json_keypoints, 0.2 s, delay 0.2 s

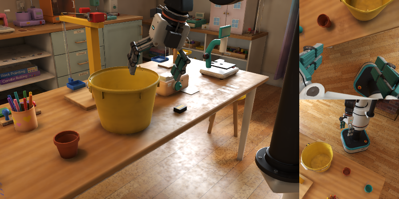R 322 415 311, 17 30 -94, 28 -93 -25, 120. Camera -389 432 556, 91 -1 -41, -1 -100 0
{"arm": {"points": [301.3, 379.1, 423.8, 302.5, 480.1, 328.5, 342.1, 350.5, 294.1]}}

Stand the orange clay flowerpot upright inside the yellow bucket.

{"arm": {"points": [404.4, 372.0, 402.7, 419.5, 484.7, 322.9, 425.5, 357.0, 266.3]}}
